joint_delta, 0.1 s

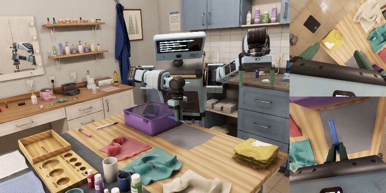R joints 136 -1 -101 76 -71 84 13, 498 71 128, -1 -1 -100, -88 48 1, 12. L joints 153 38 -98 43 96 -103 9, 633 449 365, 25 3 -97, 10 -100 0, 110. Torso joints 366. Base. Camera 1699 342 619, -90 -35 -27, -34 94 -7

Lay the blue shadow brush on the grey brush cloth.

R492480497483496492517497 L500500500501500500501500 B500500500
